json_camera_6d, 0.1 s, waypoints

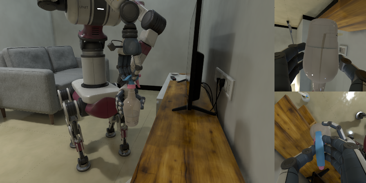R -26 -60 665, 1 97 25, -71 -17 68, 9, tips 0 -15 144, 23 12 146, 0 12 146, -23 12 146. L -26 66 706, 16 56 -81, 99 -5 15, 66, tips 0 44 145, 23 -37 147, 0 -40 147, -23 -39 147. Camera 404, 0 -96 -28
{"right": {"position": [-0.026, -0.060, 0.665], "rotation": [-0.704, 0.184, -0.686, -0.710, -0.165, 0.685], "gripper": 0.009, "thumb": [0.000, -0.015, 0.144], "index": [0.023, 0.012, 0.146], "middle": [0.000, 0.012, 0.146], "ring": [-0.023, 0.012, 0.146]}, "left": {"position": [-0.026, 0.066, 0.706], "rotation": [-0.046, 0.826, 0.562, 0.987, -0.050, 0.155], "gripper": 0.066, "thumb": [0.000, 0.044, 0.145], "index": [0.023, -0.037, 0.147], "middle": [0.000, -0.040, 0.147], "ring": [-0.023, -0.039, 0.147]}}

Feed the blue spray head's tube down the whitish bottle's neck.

{"right": {"position": [-0.027, -0.061, 0.672], "rotation": [-0.705, 0.120, -0.699, -0.708, -0.074, 0.702], "gripper": 0.000, "thumb": [0.000, 0.005, 0.136], "index": [0.023, 0.000, 0.141], "middle": [0.000, 0.000, 0.141], "ring": [-0.023, 0.000, 0.141]}, "left": {"position": [-0.025, 0.066, 0.705], "rotation": [-0.049, 0.825, 0.563, 0.985, -0.053, 0.163], "gripper": 0.052, "thumb": [0.000, 0.022, 0.142], "index": [0.023, -0.025, 0.145], "middle": [0.000, -0.029, 0.145], "ring": [-0.023, -0.027, 0.146]}}
